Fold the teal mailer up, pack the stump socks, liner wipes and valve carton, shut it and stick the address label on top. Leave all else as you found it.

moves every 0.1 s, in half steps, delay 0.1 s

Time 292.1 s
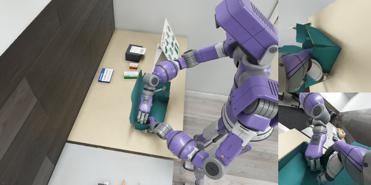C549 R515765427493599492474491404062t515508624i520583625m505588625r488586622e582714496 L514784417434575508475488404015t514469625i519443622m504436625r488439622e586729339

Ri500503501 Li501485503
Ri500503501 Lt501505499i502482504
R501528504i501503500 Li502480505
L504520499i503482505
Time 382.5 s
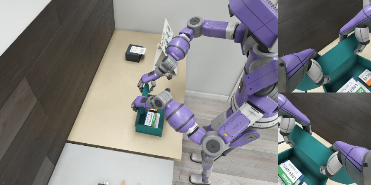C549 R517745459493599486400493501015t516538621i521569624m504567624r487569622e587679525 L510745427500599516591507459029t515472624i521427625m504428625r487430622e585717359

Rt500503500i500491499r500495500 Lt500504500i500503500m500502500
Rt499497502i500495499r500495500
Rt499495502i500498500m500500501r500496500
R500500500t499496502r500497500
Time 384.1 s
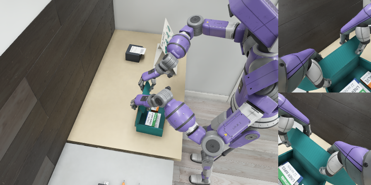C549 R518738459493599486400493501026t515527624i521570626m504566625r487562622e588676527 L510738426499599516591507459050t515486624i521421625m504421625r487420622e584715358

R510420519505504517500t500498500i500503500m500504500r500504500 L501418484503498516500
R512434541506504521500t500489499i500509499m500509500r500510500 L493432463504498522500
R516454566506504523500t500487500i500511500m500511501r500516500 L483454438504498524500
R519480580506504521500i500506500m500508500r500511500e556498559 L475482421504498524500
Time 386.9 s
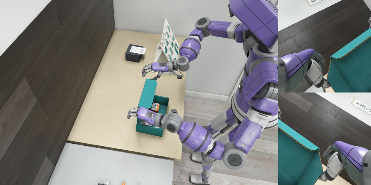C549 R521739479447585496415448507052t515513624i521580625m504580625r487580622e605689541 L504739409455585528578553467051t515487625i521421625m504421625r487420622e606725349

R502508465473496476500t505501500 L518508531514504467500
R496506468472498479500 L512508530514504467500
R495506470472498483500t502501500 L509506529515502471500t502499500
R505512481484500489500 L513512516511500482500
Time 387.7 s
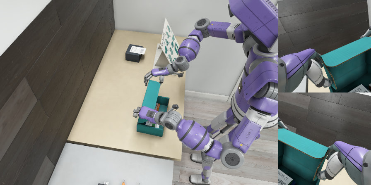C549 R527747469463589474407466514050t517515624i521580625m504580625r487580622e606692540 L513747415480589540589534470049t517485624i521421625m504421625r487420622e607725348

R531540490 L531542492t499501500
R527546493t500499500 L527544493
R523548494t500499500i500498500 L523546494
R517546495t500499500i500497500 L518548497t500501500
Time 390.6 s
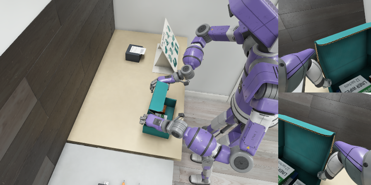C549 R535759467462589474407465515051t516514625i521580625m504580625r487580622e609700538 L520759413479589541589535469050t515485624i521419625m504421625r487420622e615726346

R500520502t501500499 L505522503t501500500
R500510500
R498502500500500500500
Rt500499500 Lt500501500
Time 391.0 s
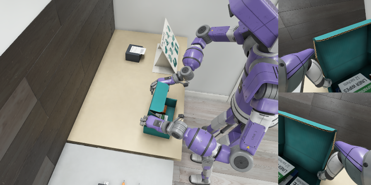C549 R535762467463589474407466515050t516515624i521580625m504580625r487580622e610701538 L521761413479589540589534470050t516485624i521419625m504421625r487420622e615727347

Rt499499500 Li500502500
R489500508 L494502509
R475500519500498500500 L481502520500498500500
R464502527500496500500 L472502525500496500500
R462502527 L470502526498496500500t500501501
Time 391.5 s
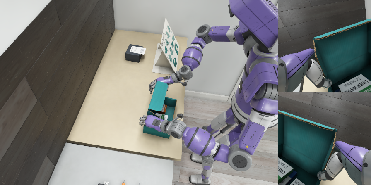C549 R531762470463589474407466513051t516514624i521580625m504580625r487580622e609699539 L518762415479589540589534471050t515486624i521421625m504421625r487420622e612728351

R462502527500498500500t499500501e488484502 L470500526
R464500527500498500500 L472500525498496500500
R480496544502498502500t498500501 L473498497
R497490570505500503500 L476494458
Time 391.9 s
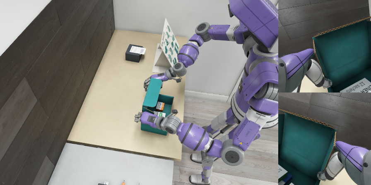C549 R524761476464589473407466511052t515513625i521580625m504580625r487580622e608696540 L512762420479589540590534473051t515487625i521421625m504421625r487420622e608730356

R507476580510502508500 L476486435497500507500t500499499i500499500
R506464576515504514500t500500499e537472536 L476476435496498511500
R495450550519506517500t501500499 L473468444493498516500
R479436518524508520500 L472460456489498520500
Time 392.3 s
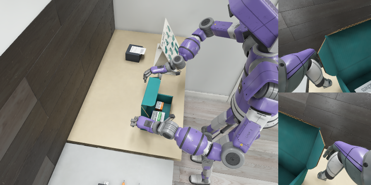C549 R524755493457588482410458510051t514514625i521580625m504580625r487580622e615690547 L506758407473589537588538473051t515486624i521420625m504421625r487420622e606724347

R471430495529508523500 L472450483488496525500
R468428483529508523500e468490483 L477442508489496526500
R479450486519506515500 L478438524487498527500
R491480494507504507500 L477438531487498529500
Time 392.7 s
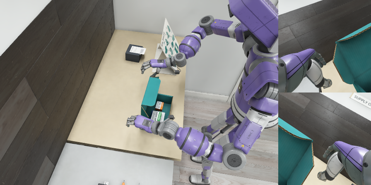C549 R518742493444583500417444506051t515514624i521580625m504580625r487580622e612689546 L501748404459586530582550471051t515486624i521420625m504421625r487420622e606725348

L486460521491498520500
R500500500 L495484507
hold
L500500500
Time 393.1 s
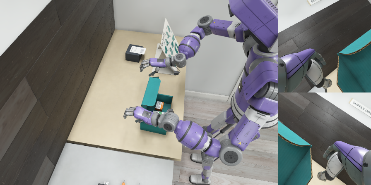C549 R517739492441581503419441505051t515514624i521580625m504580625r487580622e610689545 L497739408446581524575558468051t515486624i521420625m504421625r487420622e605727354

hold
R514500489 L515498503
R534496473 L538496505
R539494460493498497500 L549496513503504495500
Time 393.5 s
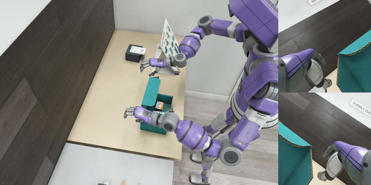C549 R519739490441581503419441505051t515514624i521580625m504580625r487580622e611690545 L499738408447581524574559468051t515486624i521420625m504421625r487420622e608728353

R534494453485492495500 L549494525512508488500
R520498454479490494500e498500500 L540496531518510485500
R511500459476492492500 L530500531517508483500
R503500463476494492500 L520500531517506483500
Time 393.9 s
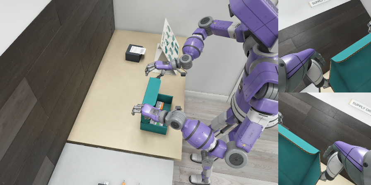C549 R525738480445583490417445508051t515513624i521580625m504580625r487580622e611690545 L509738414455583534578555469051t515486624i521420625m504421625r487420622e611728351

R500498465475496495500 L516498530519506484500
R513504473481498497500t501501501 L523506516514504487500
R536512483494498499500t503501501 L538514499505502495500
R547522489500500502500e517516503 L547522491502500502500
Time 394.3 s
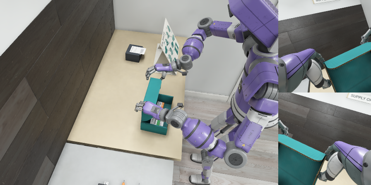C549 R528738474448582477415450513051t513514624i521580625m504580625r487580622e612693545 L514738419465583544582550472051t513486624i521420625m504421625r487420622e613729350

R545530490501500506500t504500500e518522499 L547530489503500506500t503500500
R541538488501500508500e520530496 L541538490503500508500
R537542489501500508500t504499500 L535542490504500509500t503501501
R525530493499500506500 L525530493t503501501
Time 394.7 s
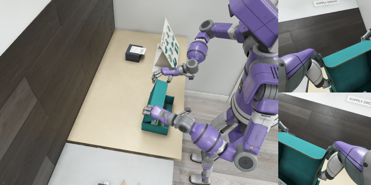C549 R537745471445580478417446512050t515515624i521580625m504580625r487580622e616698544 L524745417461580546580554473050t514485624i521420625m504421625r487420622e625729347

R511514496 L512514498500500502500
Rt502498500
Lt502501500i500502500
Lt502502500
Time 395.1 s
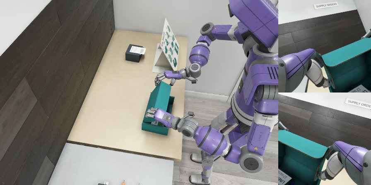C549 R540748471443579477418444513050t516514624i521580625m504580625r487580622e618700544 L526748416460579546578556473051t515486625i521419625m504421625r487420622e627729347

Le489488486
Le477474466
Rt501499500 Li501502500e472466458
Le471466463
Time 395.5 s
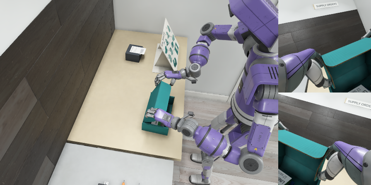C549 R540748471443579477418444513051t516514624i521580625m504580625r487580622e618700544 L526748416460579546579556473051t516487625i521420625m504421625r487420622e623725341

Lt501501500i500502500e471466467
L500500502i500502500e472466471
L500500502e473466474
Lt501500499i500502500e471466477
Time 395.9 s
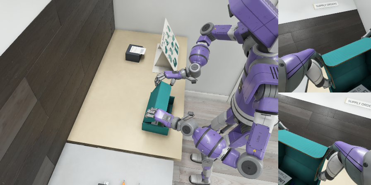C549 R540748471443579477418444513052t516513624i521580625m504580625r487580622e618700544 L526748416459579546578556473052t516487625i521420625m504421625r487420622e617717334

Rt501500500 Lt500499499e472466479
Le470466481
Le468466481
Le467464484
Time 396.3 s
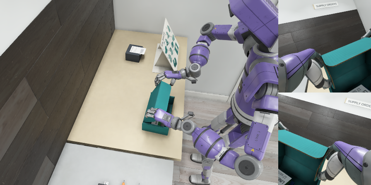C549 R540748471443579477418444513051t515513624i521580625m504580625r487580622e618700544 L526748416459579546578556473052t515487624i521420625m504421625r487420622e610710330

Rt500500501 L500500502t501499501e467462488
Le468460490
R500502500 Le468462492
Rt501501500 Lt501498500
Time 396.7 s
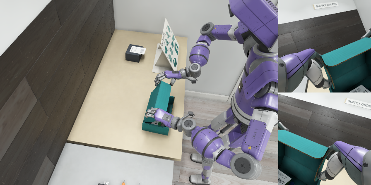C549 R540748471443579477418444513052t515513625i521580625m504580625r487580622e618700544 L526748416459579546578556473051t515487624i521421625m504421625r487420622e603701327

hold
hold
Rt501500499
hold
R506504497500502502500 L506504499500502502500
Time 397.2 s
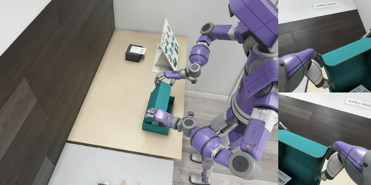C549 R540748471443579477418444513051t515513624i521580625m504580625r487580622e618700544 L526748416460579546579556473051t515486624i521420625m504421625r487420622e603701327

R521510492501504506500 L513512496503504506500t502498500
R531520490502504510500t502501500 L521522492503504508500e530520499
R535530490502502512500i500499500 L529530493504502511500e539532501
R529536491502502512500 L527536493504500511500t501500500e546540508
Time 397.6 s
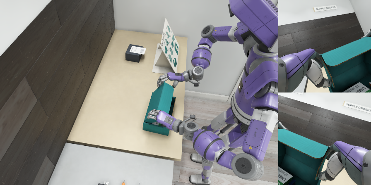C549 R545752469437575480422439514051t515515624i521581625m504580625r487580622e620705542 L530752415456575549574561473049t515485624i521420625m504421625r487420622e609705327

R523540492501500508500 L521542494503500508500
R515534495501500504500t502499501i500498500 L513534496
L508524499t501501500
R502506500i500497500 Lt501501500
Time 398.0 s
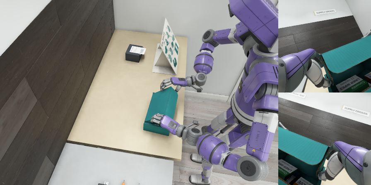C549 R548758468434573480425436513051t515514625i521581625m504580625r487580622e622709539 L533758414454573550572564474050t515485624i521420625m504421625r487420622e615711329

R500502500500500500500t502499500 Lt501501500
Lt502501501
Lt502502501
R504504497i499497500 L504504499i499503500
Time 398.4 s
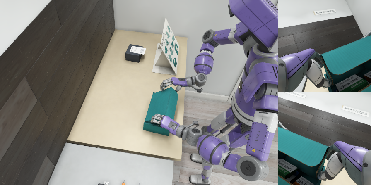C549 R548758468434573480425436513052t515514624i521581625m504580625r487580622e622709539 L533758414454573550572564474050t515486625i521420625m504421625r487420622e615711329

R511510496i499496500 L514512497
R518504499503500493500t502494500i500502500m500505500r500506500e499496504 L515514495
R520482507509500482500t502489500i500507500m500509500r500509500e495474519
R523456506514498477500t502488500i500508500e495460527 L502504500t502501499
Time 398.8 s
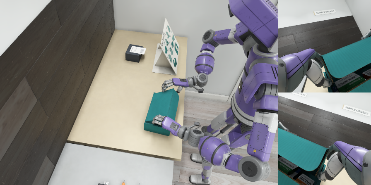C549 R552758469439577483421440511061t515508625i521583626m504585625r487585622e622708541 L536760413454573550572564474051t515485625i521418626m504421625r487420622e617711329

R533434492516494479500t502491499e492462524
R539442468517492481500t499499500e478482502 L500504500500500500500i500505500
R532462443518492485500t498503500e456508471
R511484425518494485500e437524443 Lt501501500
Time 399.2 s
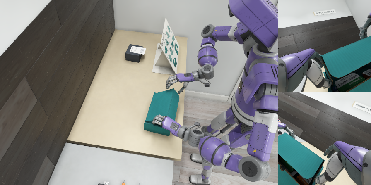C549 R560747463451587490413451500071t516502624i521589626m504589625r487589622e617704541 L536760413453573550572564474051t515486624i521418626m504421625r487420622e617712329

R479502418518494485500e423524425 L500502500i500506499
R465506433514494487500e435512435
R480504467t500501500e468504467 Li500506499
R495500493
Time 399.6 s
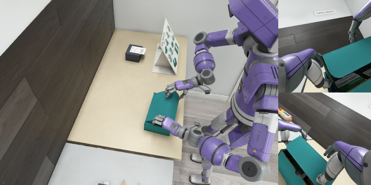C549 R556748450460591497409460493069t515504624i521589626m504589625r487589622e605707529 L535760413453573551572564474051t515486624i521419625m504421625r487420622e617712329

R500500502 Lt501501501i500506500
Li499507500
hold
R498502500
R490518502500500490500
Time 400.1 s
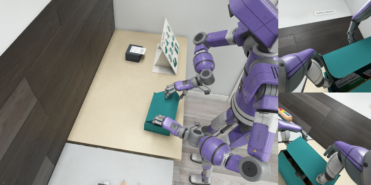C549 R556748450459591497409459493069t515505624i521589626m504589625r487589622e605707529 L536760413453573550572564474051t515486625i521420625m504421625r487420622e617711329

R480536504502502479500
R472542505502502477500 Lt501501500
R473542507500500480500
R485534505501500492500
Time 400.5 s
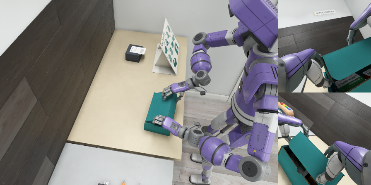C549 R552755450472596498404472493070t515504624i521589626m504589625r487589622e603706527 L536760413454573550572564473049t515486625i521422625m504421625r487420622e617711329

R498530502501500504500e506510497 Li500503500
R504522499499500506500i500497500e506508499 Li501501500
Rt499502500 Li501496500
Ri501496500 Lt500503500i500495500
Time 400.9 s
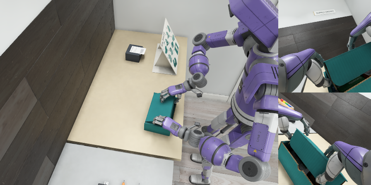C549 R551759451471596498404471494072t515503624i521591625m504589625r487589622e604708527 L536760413454573550572564473047t515485625i521425625m504421625r487420622e617711329

Rt499503500 Lt500504500
Rm501500501r500501500 L498500498
R498506502501500494500 L492490487491498496500
R496506503502500489500t499502501i500498501m501502501r500503500 L487478476480496489500
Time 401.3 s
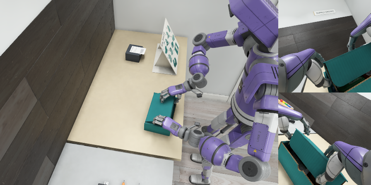C549 R551760451472596498404472494072t515503624i521590625m504590625r487589622e604708527 L536760413454574550572563473050t515485624i521421625m504421625r487420622e616710328

R502510502503498483500t499501501i500499501m500502500 L488472470475496486500
R508514501502500477500 L490476465475496486500t500499500
R512516498501500473500t500497500i500502501m500504499r500503500 L492476465473496487500t500498500
R514516497503500471500t500497500i500502501m500504500r500503500 L492476465473496487500
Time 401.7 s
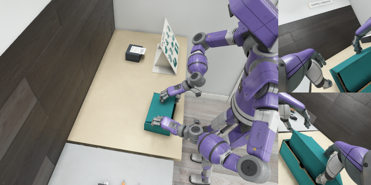C549 R552761451484599498402484493075t515503625i521592625m504593626r487592622e602706526 L533755405460585533579550465052t515488625i521421625m504421625r487420622e607695322

R512516498503500473500t500494500i500504501m500506500r500505500 L492476465475496484500
R510516498504500475500i500504500 L492478467477496486500
R508516501501500482500t500496500i500504500m500504500r500504500 L496486478484498491500
R506516501500500490500i500503499e493496497
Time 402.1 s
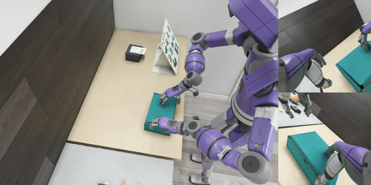C549 R555764450502600500400502493088t515496625i521598626m504600625r487597622e599705525 L532750397468593516584536459051t515487625i521421625m504421625r487420622e604686320

R506514501501500494500i500501499
Ri500500499m500499500
Ri500499500m500498501
Rm500496501
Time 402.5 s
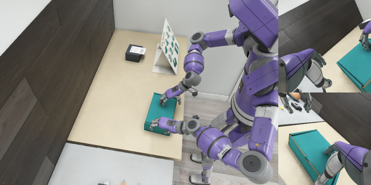C549 R555765450504600500400504493090t515495625i521598625m504602624r487599622e599704525 L532750397469594515584534459051t515487625i521421625m504421625r487420622e604686320

hold
Rm500495502
R504504499i500498500r501499500 L500500502t500498500i500502500m500502500r500503500
R502470502t500506500i500493500m500490501r501493500 L499496516511506504500t500492500i500508500m500508500r500508500
R499430504t500510500i500489500m500487501r500489500 L496490533522514510500t500488500i500512500m500512500r500512500
R484408513500496500500t500509500i500496500m500489500r500490500e483450519 L497488541525518512500t500488500i500512500m500512500r500512500
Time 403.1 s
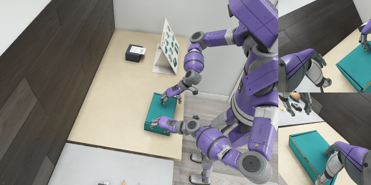C549 R555758451505600500400505493076t515501625i521591626m504593626r488592622e597702526 L532749401467591524581541458037t515480625i521428625m504428625r487427622e605687320

R472408525t500506499i500496500m500495500r500496500e487442527 L498488543526518511500t500494500i500505500m500505500r500506500
R459416534500496502500t500501500m500497500r500498500e493444530 L496488543529518513500t500496500i500503500m500503500r500503500
R454420539500494502500t500502500e500446531 L498492545529518513500t500498499i500502500
R452422539498494502500t500505500i500497500m500497499e501448528 L498492545526518511500t500490497i500507498m500504499
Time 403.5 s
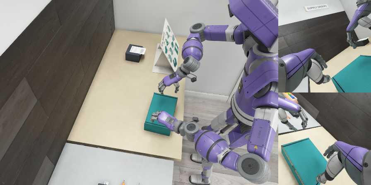C549 R547739458503600501401503489066t515506625i521587626m504587626r488587622e596689532 L531746412464581547571556457023t515472624i521435625m504435625r487434622e608697323

R453422541498496502500t500499500i500499500m500500499 L496490543526518511500t500498500i500501500m500501500
R453424541500496502500t500502500i500498500m500499500 L495492542526516511500t500493498i500503499m500502499
R453424541500496502500t500499500i500501500m500501501 L495492540525514512500t500504501i500497501m500499500e548602575
R453426541500496502500 L495492540527516513500e538594585
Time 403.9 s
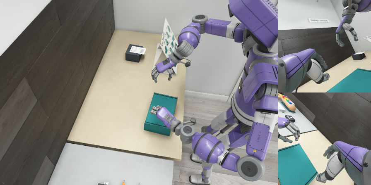C549 R536721467502600500401502486063t515508625i521585626m504586625r488587622e596679537 L530743422465566566560570461014t515467623i521438625m504437625r487434622e617718335

R454428539501496504500m500501500 L495494542527516513500e522576585
R470456524500496502500 L494492544526516511500e505560582
R487480508 L494488544526518511500
L497496527516512507500
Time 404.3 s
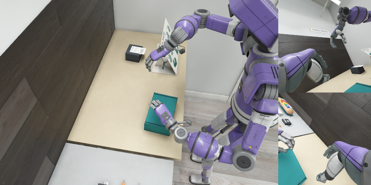C549 R530711472500600500401501483064t515508625i521587626m504587626r488587622e596673538 L529741432469548582549582470020t515471624i521436625m504436625r487434622e619731353

L500496510507504503500
hold
hold
hold
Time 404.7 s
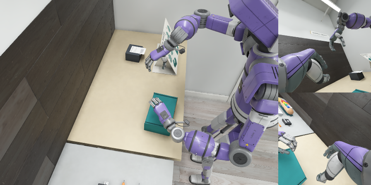C549 R530711472500600500401500483064t515508625i521587626m504587626r488587622e596673538 L529741433470545584547584472020t515471624i521436625m504436625r487434622e619732355

hold
R500502500
hold
R500502500
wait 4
B502497499
B504493497
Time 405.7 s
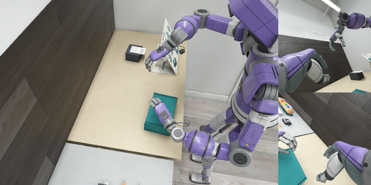C549 R530711472500600501401500483064t515508625i521587626m504587626r488587622e596674539 L529740433470545584547584472020t515471624i521436625m504436625r487434622e619732355

B506488495
B508484494
B509481493
B511478491
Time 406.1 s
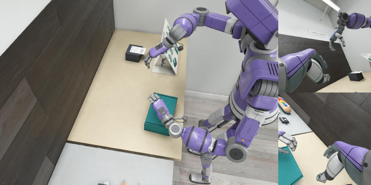C549 R528711482500600500401500485064t515508625i521587626m504587626r488587622e596674547 L527741443472545585546584471020t515471624i521436625m504436625r487434622e615732363

B512475490
B514471488
B515469487
B516467487
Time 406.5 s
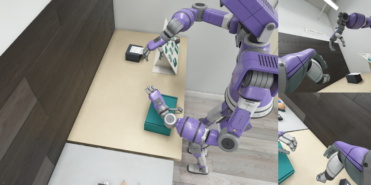C549 R527711499500600500401500489064t515508625i521587626m504587626r488587622e597674561 L524741460475545585545584469020t515471624i521436625m504436625r487434622e609732377

R500500500 B517465486
B517464486
B518463485
B519462484
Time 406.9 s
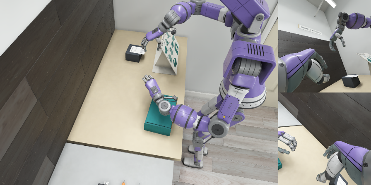C549 R525711521500600500400500493064t515508625i521587626m504587626r488587622e598674581 L521741482479545587544584467020t515471624i521436625m504436625r487434622e602732396

B518462484
B518462485
B518463486
L500500500 B517465486
